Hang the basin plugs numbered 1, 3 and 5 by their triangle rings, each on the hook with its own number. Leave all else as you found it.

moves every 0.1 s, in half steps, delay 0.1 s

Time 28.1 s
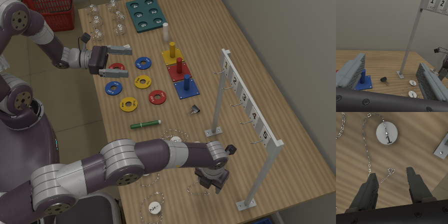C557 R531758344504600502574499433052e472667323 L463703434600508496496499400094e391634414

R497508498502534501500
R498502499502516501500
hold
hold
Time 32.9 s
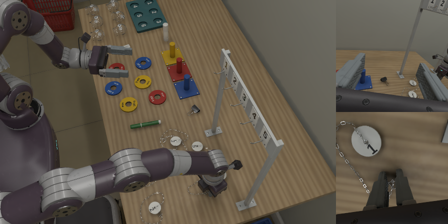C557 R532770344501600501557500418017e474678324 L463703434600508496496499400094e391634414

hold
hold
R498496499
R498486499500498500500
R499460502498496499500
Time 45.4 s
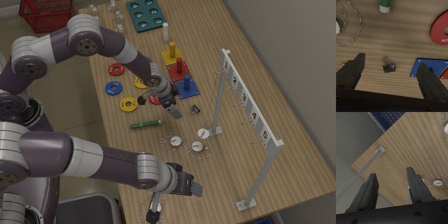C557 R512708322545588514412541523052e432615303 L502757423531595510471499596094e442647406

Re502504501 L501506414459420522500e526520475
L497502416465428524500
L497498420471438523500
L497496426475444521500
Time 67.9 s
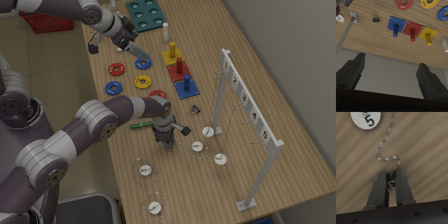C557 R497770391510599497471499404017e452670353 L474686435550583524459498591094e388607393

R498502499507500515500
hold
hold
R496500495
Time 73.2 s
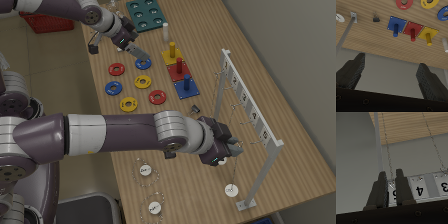C557 R540670335567571522468500595017e435615305 L474685435550583524459498591094e388607393

R506498502
R500498500
hold
hold
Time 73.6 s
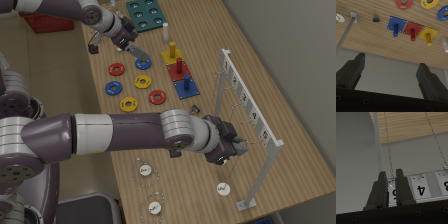C557 R542670335567571522468500595017e437616306 L474685435550583524459498591094e388607393

hold
hold
hold
R497498500
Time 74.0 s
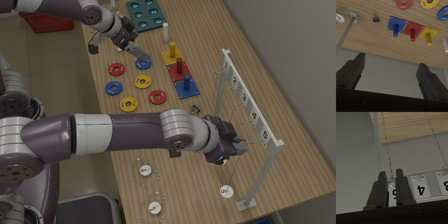C557 R542670335567571522468500595017e437616306 L474685435550583524459498591094e388607393

hold
hold
hold
R498498499
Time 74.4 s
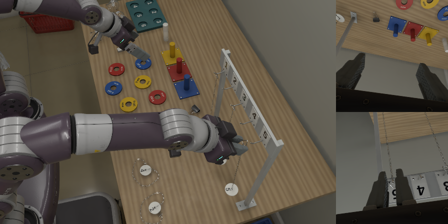C557 R542670336567571522468500595017e437616306 L474685435550583524459498591094e388607393

R504500498
R508502499
R510502500
R512504501
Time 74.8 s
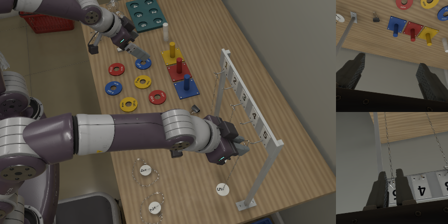C557 R543671336567571522468500595017e438617306 L474685435550583524459498591094e388607393

R510506503
R509506504
R508508503
R509508502
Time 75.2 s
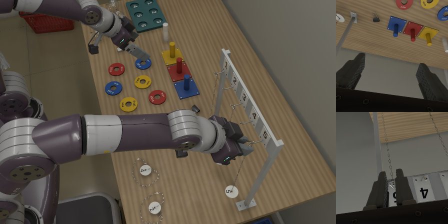C557 R546672336567571522468500595017e441618307 L474685435550583524459498591094e388607393

R507506500
R504504501
hold
R497500500
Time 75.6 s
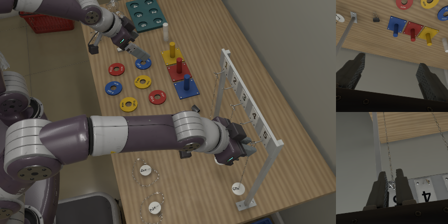C557 R548674337567571522468500595017e443620307 L474685435550583524459498591094e388607393

hold
R498500499500502500513
hold
R498498499500500500500
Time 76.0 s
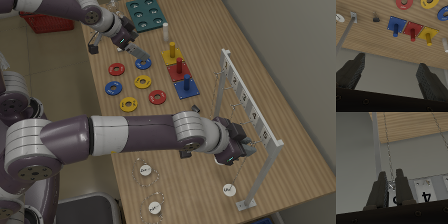C557 R548674337567571522469500595018e443620308 L474685435550583524459498591094e388607393

hold
hold
hold
R491498498
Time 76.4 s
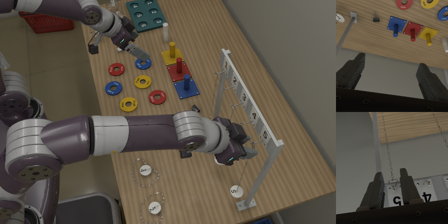C557 R548674337567571522469500595030e443620308 L474685435550583524459498591094e388607393

R482498494
R459498488
R438496479500500500540
R423496473500500500540
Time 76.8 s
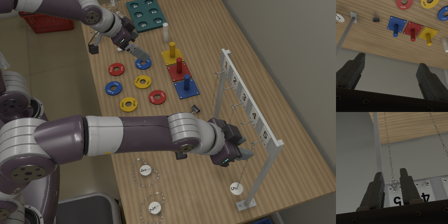C557 R544675336567571522469500595030e439618307 L474686435550583524459498591094e388607393

R419498472500500500540
R423500476499500502523
R435500480
R458500486
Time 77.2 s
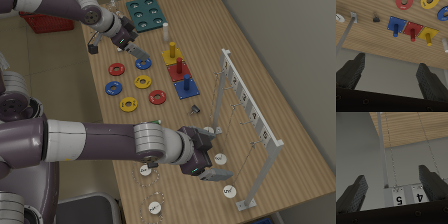C557 R528674330568570522469500595093e424611302 L474685435550583524459498591094e388607393

R478500493
R490500497
hold
R498498499
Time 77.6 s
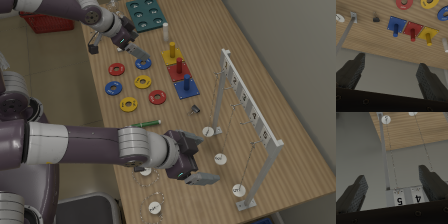C557 R522674328567571522469500595093e419610301 L474685435550583524459498591094e388607393

hold
hold
hold
hold
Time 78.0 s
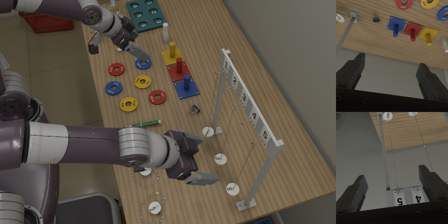C557 R522674328567571522469500595093e419610301 L474685435550583524459498591094e388607393

hold
hold
hold
hold
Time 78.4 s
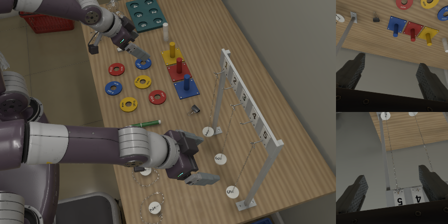C557 R522674328567571522469500595093e419610301 L474685435550583524459498591094e388607393

hold
hold
hold
hold
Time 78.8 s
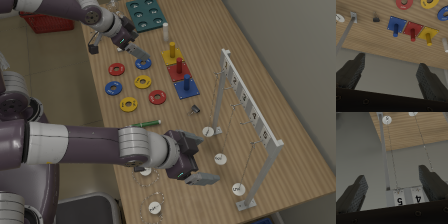C557 R522674328567571522469500595093e419610301 L474685435550583524459498591094e388607393

hold
hold
hold
hold
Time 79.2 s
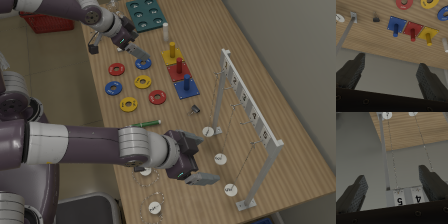C557 R522674328567571522469500595093e419610301 L474685435550583524459498591094e388607393

hold
hold
hold
hold
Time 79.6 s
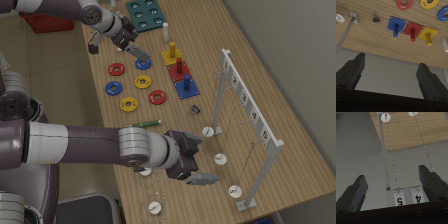C557 R522674328567571522469500595093e419610301 L474685435550583524459498591094e388607393

hold
hold
hold
hold
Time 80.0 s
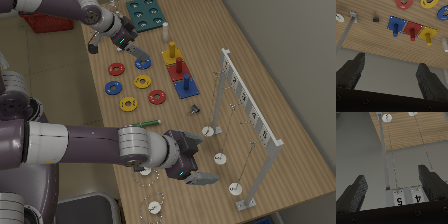C557 R522674328567571522469500595093e419610301 L474685435550583524459498591094e388607393

hold
hold
hold
hold
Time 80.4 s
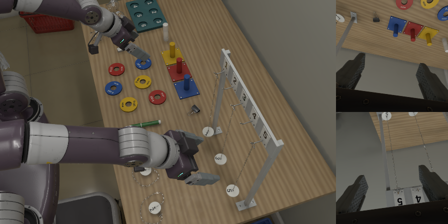C557 R522674328567571522469500595093e419610301 L474685435550583524459498591094e388607393

hold
hold
hold
hold
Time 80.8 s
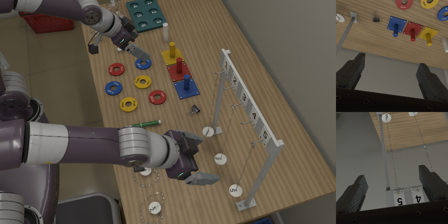C557 R522674328567571522469500595093e419610301 L474685435550583524459498591094e388607393

hold
hold
hold
hold
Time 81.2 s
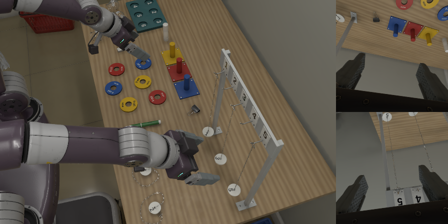C557 R522674328567571522469500595093e419610301 L474685435550583524459498591094e388607393

hold
hold
hold
hold
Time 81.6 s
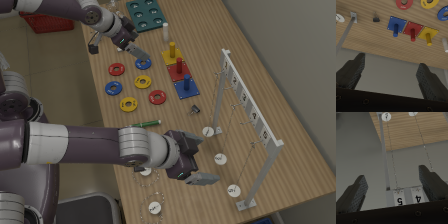C557 R522674328567571522469500595093e419610301 L474685435550583524459498591094e388607393

hold
hold
hold
hold
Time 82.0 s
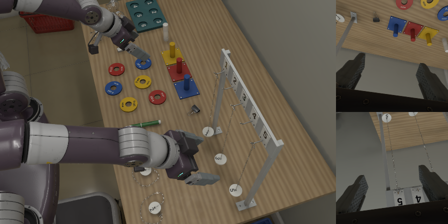C557 R522674328567571522469500595093e419610301 L474685435550583524459498591094e388607393

hold
hold
hold
hold
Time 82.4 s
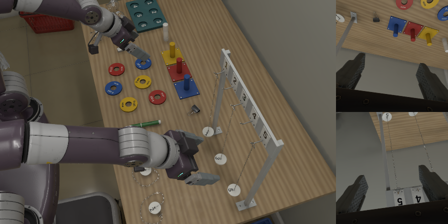C557 R522674328567571522469500595093e419610301 L474685435550583524459498591094e388607393

done
